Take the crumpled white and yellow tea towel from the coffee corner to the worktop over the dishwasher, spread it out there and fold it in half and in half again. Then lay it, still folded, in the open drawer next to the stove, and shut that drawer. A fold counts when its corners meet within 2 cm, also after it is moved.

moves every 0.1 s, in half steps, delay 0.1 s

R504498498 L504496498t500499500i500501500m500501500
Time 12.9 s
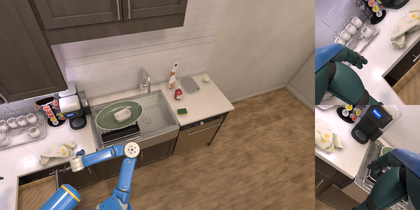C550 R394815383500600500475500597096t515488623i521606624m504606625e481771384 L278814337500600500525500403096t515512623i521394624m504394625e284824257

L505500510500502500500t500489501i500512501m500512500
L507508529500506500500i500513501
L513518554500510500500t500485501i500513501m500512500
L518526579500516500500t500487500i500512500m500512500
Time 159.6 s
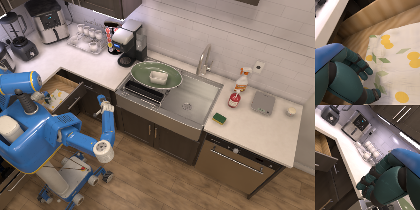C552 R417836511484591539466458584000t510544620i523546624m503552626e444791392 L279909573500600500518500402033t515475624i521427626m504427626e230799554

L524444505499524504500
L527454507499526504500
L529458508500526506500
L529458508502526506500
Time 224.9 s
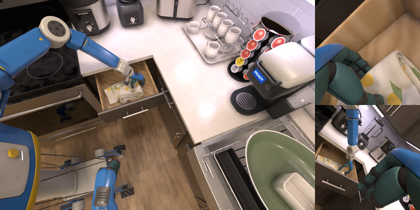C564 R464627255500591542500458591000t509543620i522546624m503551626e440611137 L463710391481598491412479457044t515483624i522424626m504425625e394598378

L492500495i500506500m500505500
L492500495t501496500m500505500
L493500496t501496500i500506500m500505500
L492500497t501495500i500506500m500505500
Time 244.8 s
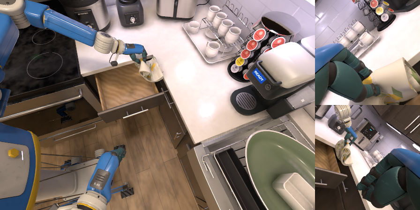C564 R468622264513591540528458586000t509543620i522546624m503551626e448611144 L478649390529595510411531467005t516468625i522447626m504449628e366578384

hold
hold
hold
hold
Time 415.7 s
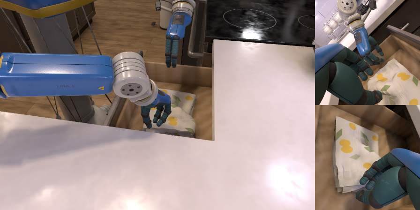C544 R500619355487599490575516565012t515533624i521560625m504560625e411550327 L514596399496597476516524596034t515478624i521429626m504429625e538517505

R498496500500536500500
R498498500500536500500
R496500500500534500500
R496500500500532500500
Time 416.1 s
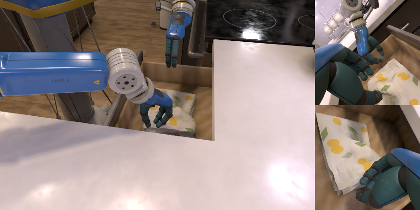C544 R500619354485599493588517544012t515533624i521560625m504560625e408550327 L514596399496597476516524596034t515478624i521429626m504429625e538517505

R494504500500532500500
R494504500500532500500
R494504500498530500500
R494504500500530500500e494508504
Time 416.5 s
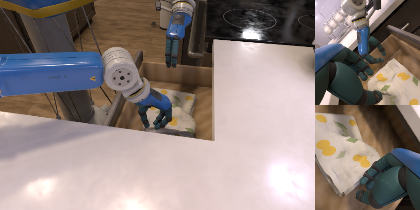C544 R499620354483599497596517522012t515533624i521560625m504560625e405553328 L514596399496597476516524596034t515478624i521429626m504429625e538517505

R494504500500530500500
R494504500500532500500
R494504500500530500500
R496504500500526500500
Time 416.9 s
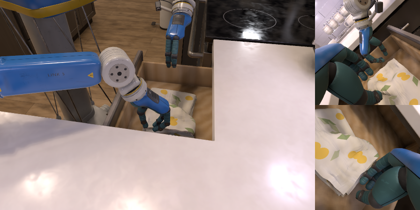C544 R498621354483599500598517502012t515533624i521560625m504560625e404555329 L514596399496597476516524596034t515478624i521429626m504429625e538517505

R496508500500518500500
R496514502498512500500
R498518500
R500520502
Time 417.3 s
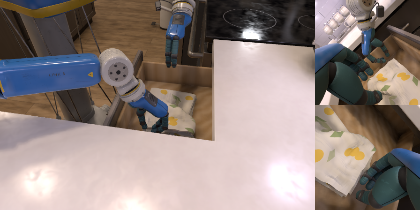C544 R497624354483599502598517487012t515533624i521560625m504560625e403558331 L514596399496597476516524596034t515478624i521429626m504429625e538517505

R500520502
R498518502
hold
hold
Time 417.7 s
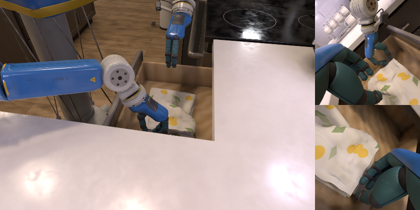C544 R498628354483598502598517487012t515533624i521560625m504560625e403560333 L514596399496597476516524596034t515478624i521429626m504429625e538517505

hold
R496498504
R492498504
R490498506
R490496504
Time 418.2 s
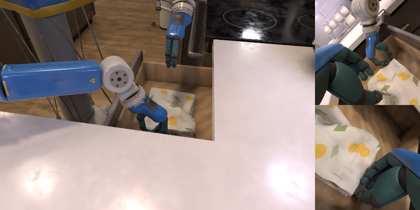C544 R497629355483599502598517487012t515533624i521560625m504560625e403560333 L514596399496597476516524596034t515478624i521429626m504429625e538517505

hold
hold
hold
R498488500
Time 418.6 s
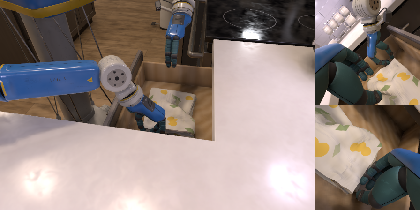C544 R496628355483599502598517487012t515533624i521560625m504560625e402560333 L514596399496597476516524596034t515478624i521429626m504429625e538517505

R498478498
R498470498
R500470498
R500470498500494498500
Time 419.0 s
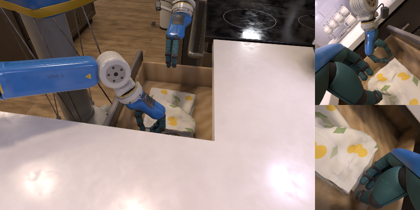C544 R496625354483599502598517487012t515533624i521560625m504560625e401559332 L514596399496597476516524596034t515478624i521429626m504429625e538517505

R502472496500488494500
R504472496500482490500
R506470498502478488500
R506468496500474486500
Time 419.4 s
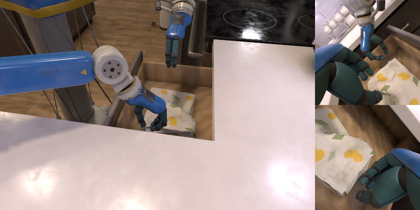C544 R497619354487599501599513496012t515533624i521560625m504560625e400556330 L514596399496597476516524596034t515478624i521429626m504429625e538517505

R506468496500472486500
R506470496500472486500
R506470496500474486500
R502474496503474484500
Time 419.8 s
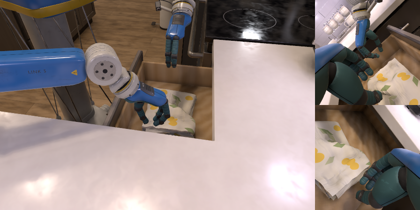C544 R499614353497600500599503515012t515533624i521560625m504560625e398551327 L514596399496597476516524596034t515478624i521429626m504429625e538517505

R498476496505476482500
R496482496505482484500
R496486496502488488500
R496492498502494492500
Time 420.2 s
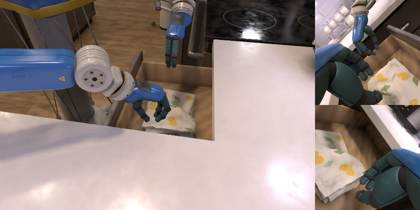C544 R499610352508600502595492529012t515533624i521560625m504560625e394547325 L514596399496597476516524596034t515478624i521429626m504429625e538517505

hold
hold
hold
R500500502498494502500
R500500504498486504500
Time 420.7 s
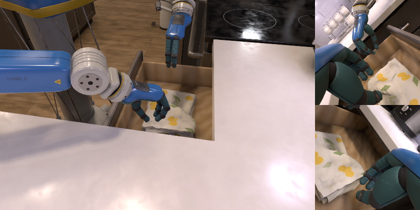C544 R499609351510599503594489531012t515533624i521560625m504560625e393546325 L514596399496597476516524596034t515478624i521429626m504429625e538517505

R502502506496478506500
R502504508496472508500
R502504508494468508500
R502504508494466510500
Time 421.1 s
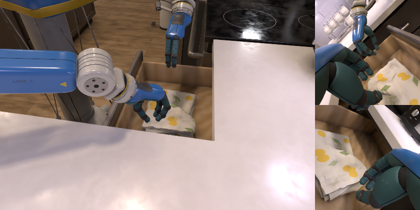C544 R499610352506600502590494544012t515533624i521560625m504560625e397545324 L514596399496597476516524596034t515478624i521429626m504429625e538517505

R500506508494464510500
R502504506494464510500
R500506508494466508500e540496503
R500508508494466508500
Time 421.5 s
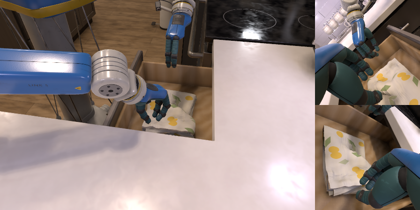C544 R499612353500600498576501565012t515533624i521560625m504560625e404544324 L514596399496597476516524596034t515478624i521429626m504429625e538517505

R500510508494466506500
R500514508494466506500
R500516508494466506500
R500518506494466504500
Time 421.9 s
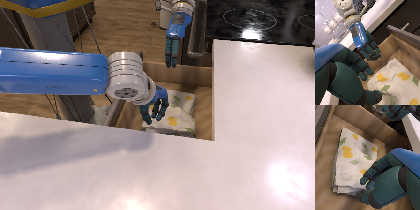C544 R500614354496600494559507581012t515533624i521560625m504560625e411545325 L514596399496597476516524596034t515478624i521429626m504429625e538517505

R500518506494466504500
R500518506494468502500
R500514504496474502500
R500508504496482502500
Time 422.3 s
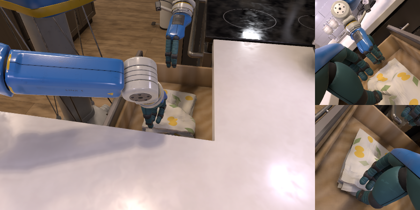C544 R500619355496599489538512592012t515533624i521560625m504560625e418546328 L514596399496597476516524596034t515478624i521429626m504429625e538517505

R498504504
R498500502
R498498500500500500500
hold
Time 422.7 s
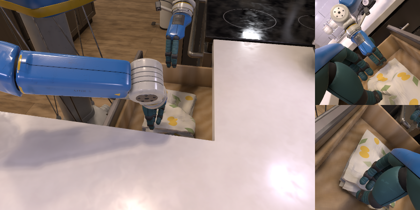C544 R500620355496599487530514594012t515533624i521560625m504560625e420547329 L514596399496597476516524596034t515478624i521429626m504429625e538517505

hold
Rt504502501i500505501m500501501
Rt526512497i502526502m499513505
Rt545530485i504556493m499545505
Rt546546469i505571475m500572492
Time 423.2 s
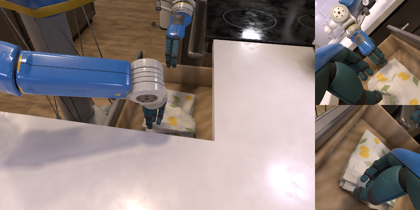C544 R500620355496599487530514594018t529538624i522575628m504567628e420547329 L514596399496597476516524596034t515478624i521429626m504429625e538517505

Rt524554458i504555472m501576474
Rt498546461i502531477
Rt488529476m500523482
Rt491510492i499500500m500506495
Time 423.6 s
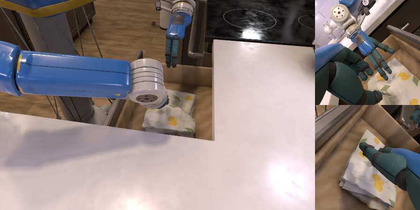C544 R500620355496599487530514594033t564596580i527640600m504648607e420547329 L514596399496597476516524596034t515478624i521429626m504429625e538517505

Rt498495504i493477519m499480514
Rt495479512i490445529m499432519
Rt485465512i493418522m501400488
Rt472456503i497426508m502418459
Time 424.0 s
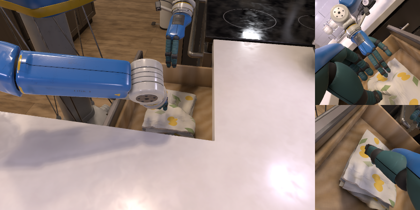C544 R500620355496599487530514594002t555591585i518608623m503608625e420547329 L514596399496597476516524596034t515478624i521429626m504429625e538517505

Rt472462495i500456498m503458451
Rt478473494i500486497
Rt489487498i500498499
Rt495497497i500497499
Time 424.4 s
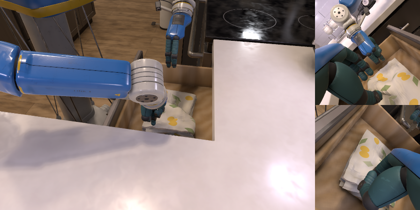C544 R500620355496599487530514594000t526547584i517552626m506544576e420547329 L514596399496597476516524596034t515478624i521429626m504429625e538517505

R492498508500496500500t497499497
R479500517500492500500t499499498
R469500525500488500500t499499498i500499500
R467500529500486500500t499500499
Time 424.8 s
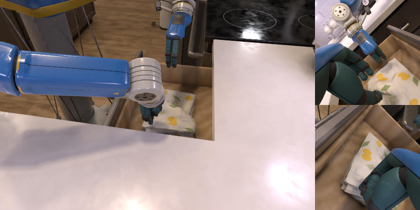C544 R498621357496599487527514595000t522544581i517548625m506544575e419547328 L514596399496597476516524596034t515478624i521429626m504429625e538517505

R473504525500488500500
R481510515
R490514508500498500500
R496516502
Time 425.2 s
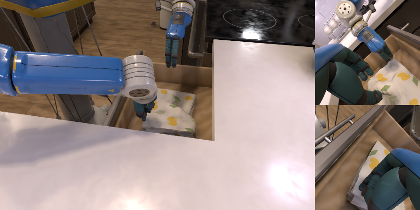C544 R493622361497599487521514597000t521544580i517548624m506544575e417548328 L514596399496597476516524596034t515478624i521429626m504429625e538517505

R498516502
R498516500e506504502
R498516502
R498514502
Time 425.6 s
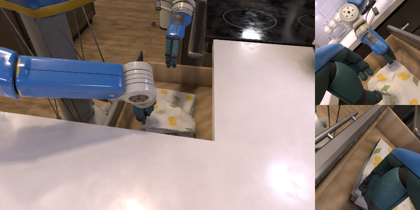C544 R493626362497599486520514597000t521544580i517548625m506544575e417549329 L514596399496597476516524596034t515478624i521429626m504429625e538517505

R500510502
hold
hold
hold
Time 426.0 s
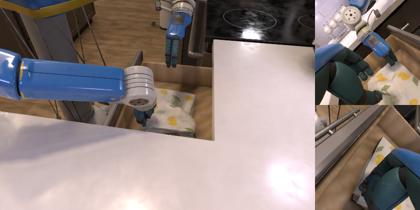C544 R493628362497599487520514597000t521544580i517548624m506544575e417550329 L514596399496597476516524596034t515478624i521429626m504429625e538517505

R498498498
R498498494
R498498490
R498496490
R498496492
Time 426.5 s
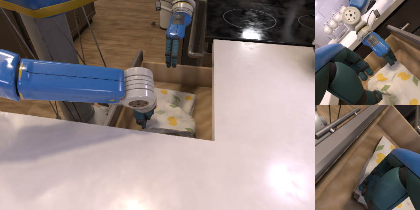C544 R493628360497599487520514597000t521544580i517548625m506544575e417550329 L514596399496597476516524596034t515478624i521429626m504429625e538517505

R498496492
hold
hold
hold
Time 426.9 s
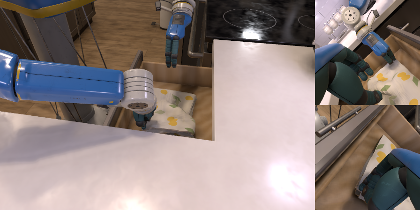C544 R493628359497599487520514597000t521544580i517548625m506544575e417550329 L514596399496597476516524596034t515478624i521429626m504429625e538517505

R498488502
R498478502
R500472500
R502474498
R512476492500506500500
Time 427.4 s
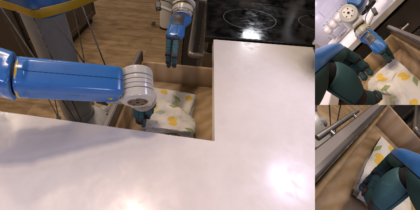C544 R493625359497599487520514597000t521544580i517548625m506544575e417549328 L514596399496597476516524596034t515478624i521429626m504429625e538517505

R524478489500512500500
R530482487500514500500
R530484487500512500500
R520488491500508500500
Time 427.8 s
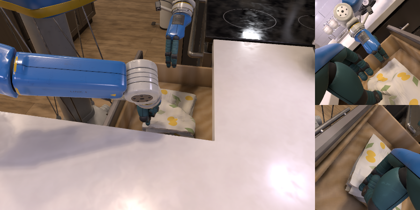C544 R497621357496599487527514595000t521544580i517548625m506544575e419547328 L514596399496597476516524596034t515478624i521429626m504429625e538517505

hold
hold
hold
R494484506502498496500 L506488506
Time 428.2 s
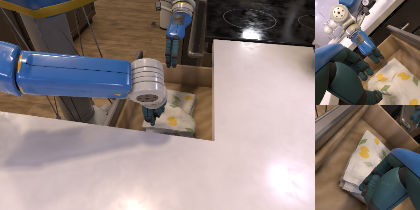C544 R500620356495599487530514594000t521544580i517548625m506544575e420547328 L514596399496597476516524596034t515478624i521429626m504429625e538517505

R492468514504496492500 L516478511498500500500
R487446522506494490500 L525466517496500500500
R483432525508490488500e473476483 L531460523
R481424527510488486500e473474483 L535456525498500502500
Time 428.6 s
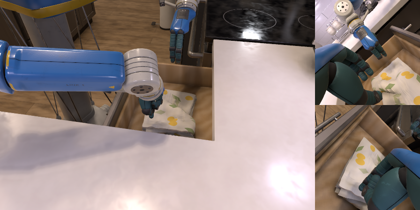C544 R499613359501600490527509596000t521544580i517548625m506544575e417546327 L518592401496597475516525595034t515478624i521429626m504429625e538512507

R483428527512490486500e473478485 L535458523496500502500
R485444521510492490500 L527466519
R489460516506494494500 L518476513
R494476508 L510486506
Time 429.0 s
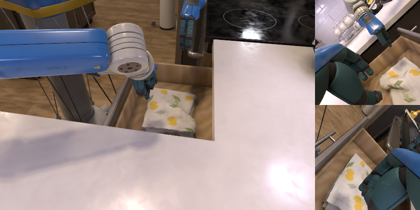C544 R496600364510600497521501598000t521544580i517548625m506544575e411541324 L524584405495596473516528595034t515478624i521429626m504429625e537496507

R498490504
hold
hold
hold
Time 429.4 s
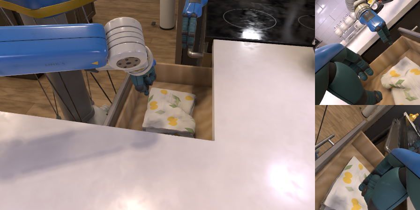C544 R496599364510599498520500598000t521544580i517548625m506544575e410540323 L526583406495596473516527595034t515478624i521429626m504429625e536492505

Rt500500502i500503501
Rt499498518i499517504m499500511
Rt497481538i500534504m498510531
Rt495458541i501545501m498539547
Rt495447526i504540497m498560539
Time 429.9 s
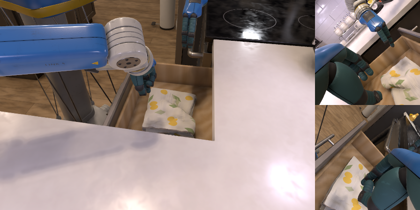C544 R496599364510599498520500598005t519538607i517569629m505546595e410540323 L525583406495596473516527595034t515478624i521429626m504429625e536492505

Rt497462508i504529495m500545521
Rt499480498i503515496m500527502
Rt500492498m500512499
hold
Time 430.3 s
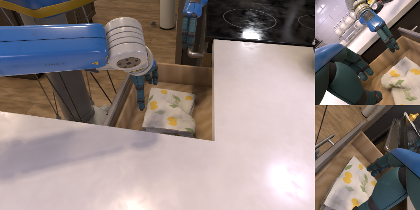C544 R496599364510599498520500598094t515492624i520601626m504600625e411540323 L525583406495596473516527595034t515478624i521429626m504429625e536492505

hold
hold
hold
R479494515500498494500t500505501i501498500m500495500
R461490529498498490500
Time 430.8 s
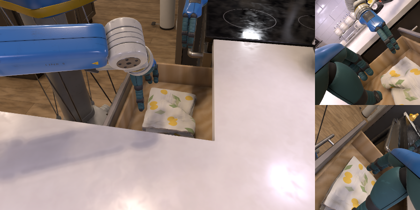C544 R496599364510599498520500598096t515488623i521601626m504606625e411540323 L525583406495596473516527595034t515478624i521429626m504429625e536492505

R442488542496498486500t500508501m500495500 L496496502
R436488548497496484500t500507501m500495500
R432490552497496484500t500506500m500495500
R432492552497496484500t500505500i500507498m500495500
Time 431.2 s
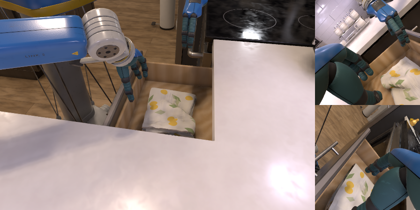C544 R487597371519598497519500598087t516496624i521595627m504600625e400539322 L525583406495596473516527595034t515478624i521429626m504429625e536492505

R436502550497498484500t500504500i500509498m500495500
R442514550499498484500t500505500m500495500
R448526548498500486500t500505500m500495500
R454534542498500488500t500505500m500495500
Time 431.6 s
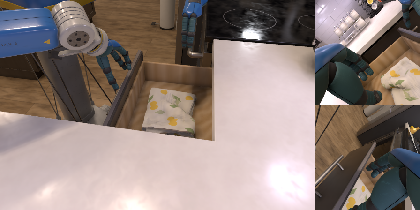C544 R474598381530595495517500599082t515501624i521602625m504594625e388538322 L525583406495596473516527595034t515478624i521429626m504429625e536492505

R467540533498500490500t500505500m500495500
R479544523t500504500m500495500
R492548514t500504500m500495500
R500550508500500498500t499504500m500495500
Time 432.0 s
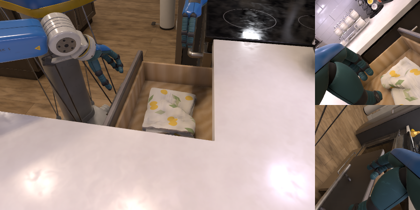C544 R468606388536593494517500598074t516507624i521604625m504588625e381543325 L525583406495596473516527595034t515478624i521429626m504429625e536492505

R502548506t499504500m500495500
R502540504t500504500m500495500
R500524502t500503500m500495500
Rt500503500m500495500
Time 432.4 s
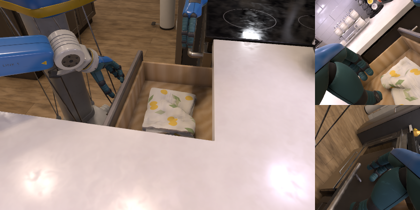C544 R468616389537593494517500598067t515511624i521604625m504582625e381548327 L525583406495596473516527595034t515478624i521429626m504429625e536492505

Rt500503500m500495500
Rm500495500
Rt500502500m500495500
Rt500497500m500495500
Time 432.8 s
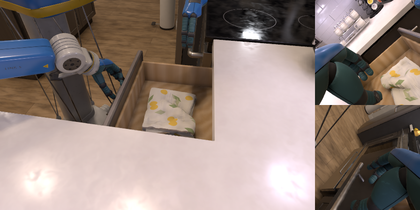C544 R468617389537593494517500598061t515515624i521604625m504576625e382549327 L525583406495596473516527595034t515478624i521429626m504429625e536492505

Rm500495500
Rm500495500
Rm500495500
Rm500495500
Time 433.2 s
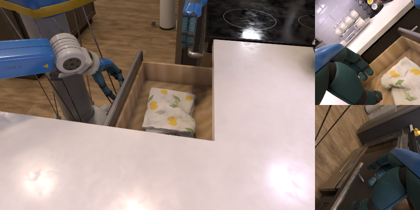C544 R468617389537593494517500598060t515512624i521604625m504570625e382549327 L525583406495596473516527595034t515478624i521429626m504429625e536492505

Rm500495500
Rm500495500
Rm500495500
Rm500495500
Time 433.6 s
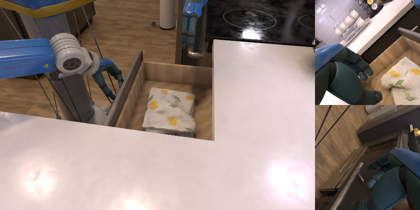C544 R468617389537593494517500598057t515512624i521604625m504564625e382549327 L525583406495596473516527595034t515478624i521429626m504429625e536492505

Rm500495500
Rm500495500
Rm500495500
Rm500495500
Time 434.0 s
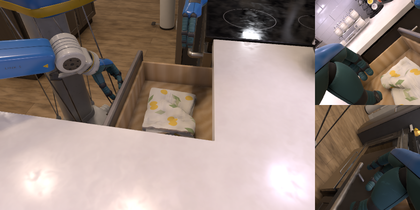C544 R468617389537593494517500598054t515512624i521604625m504558625e382549327 L525583406495596473516527595034t515478624i521429626m504429625e536492505

Rm500495500
Rt500504500i500495501m500499499
Rt501516498i499487503m500496497
Rt500505500i500494500m500498500
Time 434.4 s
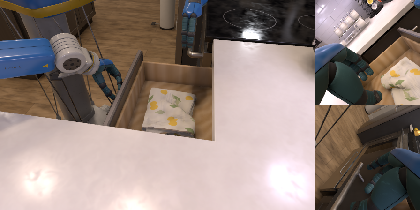C544 R468617389537593494517500598051t515512624i521603625m504552625e382549327 L525583406495596473516527595034t515478624i521429626m504429625e536492505

Rt500504500i500497499
Rt499502501
Rt500503500i500497499
Rt500504500i500494500
